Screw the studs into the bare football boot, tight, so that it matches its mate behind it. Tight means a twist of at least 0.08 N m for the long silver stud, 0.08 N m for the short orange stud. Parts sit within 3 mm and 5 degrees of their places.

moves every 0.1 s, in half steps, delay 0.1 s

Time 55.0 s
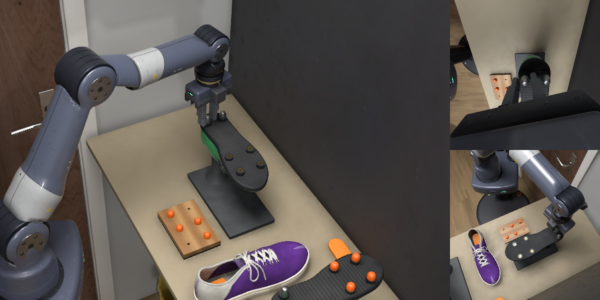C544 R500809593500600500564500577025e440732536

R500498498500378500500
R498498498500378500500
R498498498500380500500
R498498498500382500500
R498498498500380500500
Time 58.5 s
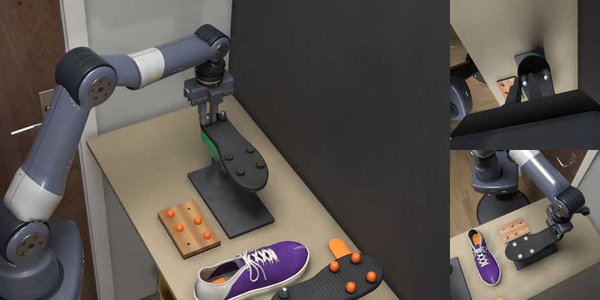C544 R501809593500600500592500539017e440732536

R498500498500620500500
R498500498500612500500
R498500498500570500500
R498500498500524500500
hold
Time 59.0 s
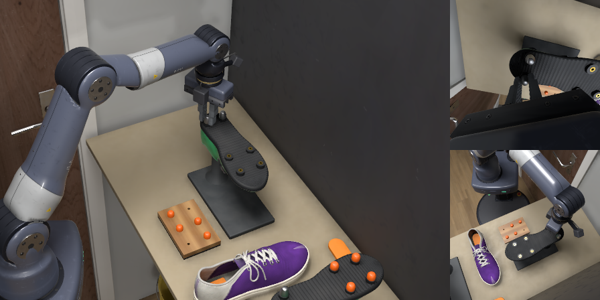C544 R501809593500600500584500446017e440732536

R498500498500500500500
hold
R498500498500500500510
R498500498500500500508
R498500498500492500500
R498498498500450500500
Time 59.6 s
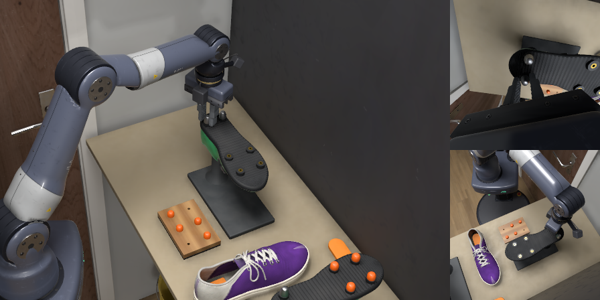C544 R501810593500600500582500443025e440732536

R498498498500406500500
R498498498500384500500
R498498498500380500500
R498498498502380500500
R498498498502378500500
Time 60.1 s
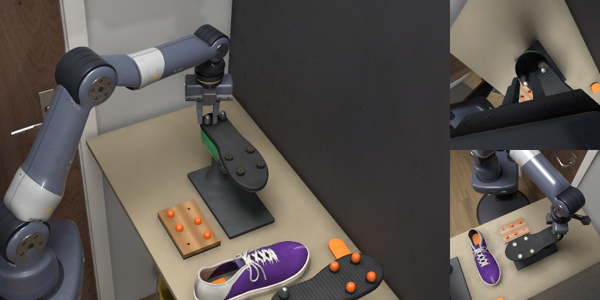C544 R500810593500600500598500520025e440732536

R500498498500380500500
R498498498500378500500
R498498498500380500500
R498498498500380500500
R498498498500380500500
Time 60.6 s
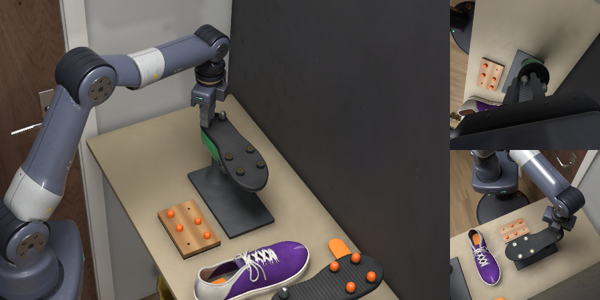C544 R501809593500600500524500597025e440732536

R498498498500380500500
R498498498502382500500
R498498498500382500500
R498498498500380500500
R498500498500380500500
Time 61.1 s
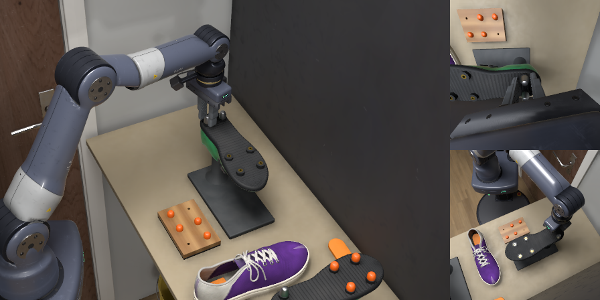C544 R501809593500600500423500564025e440732536

R500500498500382500500
R498498498500382500500
R498498498500380500500
R498498498500378500500
R498498498500380500500
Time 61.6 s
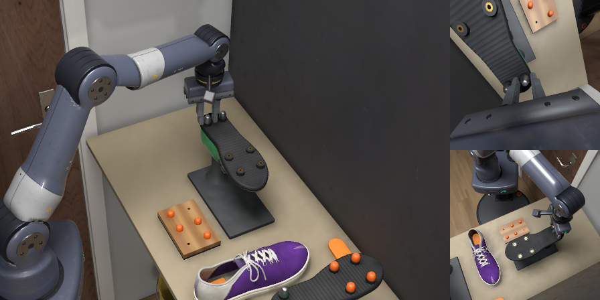C544 R501809593500600500409500458025e440732536

R498498498502382500500
R498498498502380500500
R498498498500388498475
R498498498500428498500
R498498498500480500500
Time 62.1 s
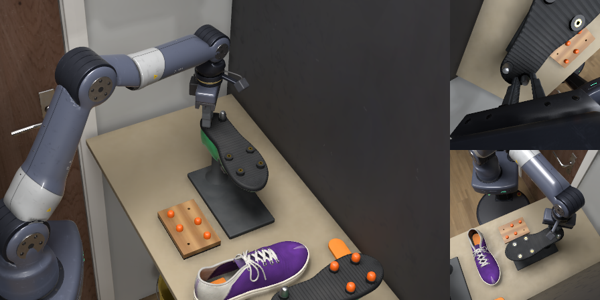C544 R500809593501600500503500400017e439732536

R498498498500544500500
R498498498500596500500
R498500498500616500500
R498500498500618500500
R498500498500620500500
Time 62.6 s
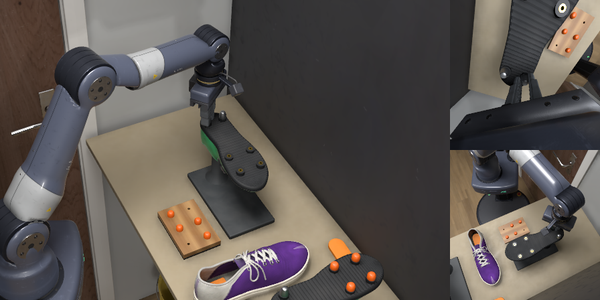C544 R501809593500600500452500412017e440732536

R498500498500620500500
R498500498500620500500
R498500498500618500500
R498500498500620500500
R498500498500618500500
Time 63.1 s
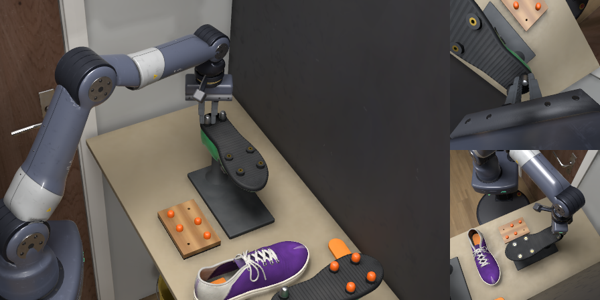C544 R501809593500600500400500506017e440732536

R498500498500620500500
R498500498500620500500
R498500498500620500500
R498500498500622500500
R498500498500620500500
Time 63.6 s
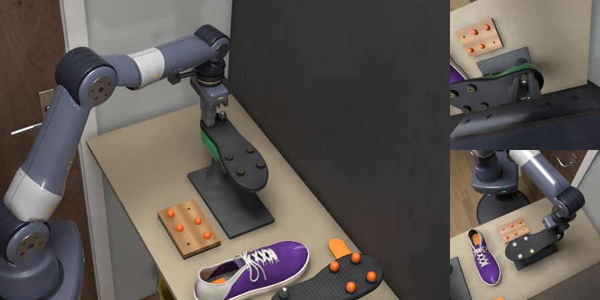C544 R501810593500600500462500592017e440732536

R498500498500620500500
R498500498500620500500
R498500498500620500500
R498500500500620500500
R498500500500620500500
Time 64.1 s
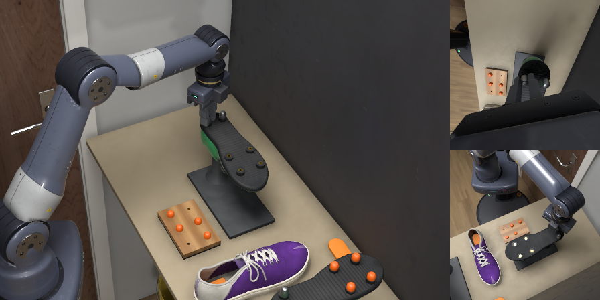C544 R501810593500600500566500575017e440732536

R498500500500618500500
R498500500500620500500
R498500500500620500500
R498500500500612500500
R498500500500570498500
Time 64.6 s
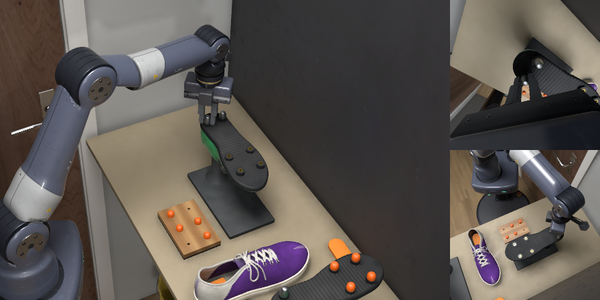C544 R501810593500600500596500472017e440732536

R498500500500524498500
hold
R498500500502500500500
hold
hold
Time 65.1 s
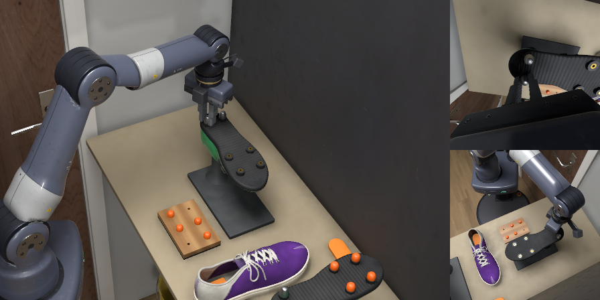C544 R501810593500600500583500444017e440732536

R498500500500500500510
R498500500500492500508
R498500498500450500500
R499498496502406500500
R500496498502384500500
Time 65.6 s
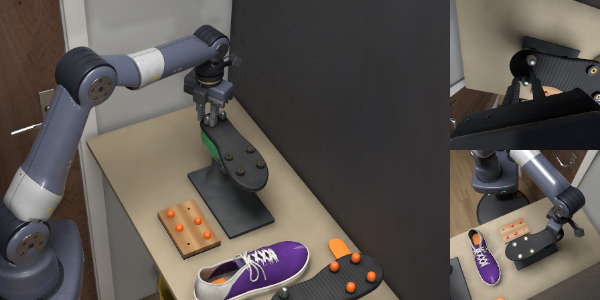C544 R500810593500600500590499457025e440732536

R500496498500380500500
R498498498500382500500
R498500498500382500500
R498498498500380500500
R498498498500380500500
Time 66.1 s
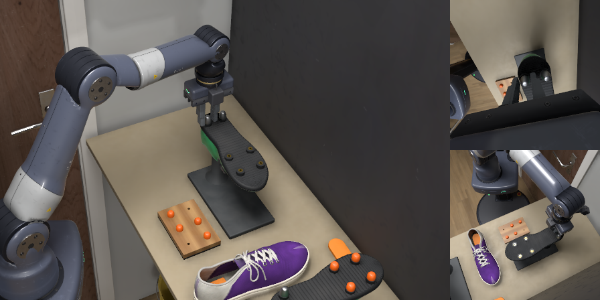C544 R501810593500600500580500561025e440732536

R498498498500380500500
R498498498500378500500
R498498498500380500500
R498498498500382500500
R498500498500382500500
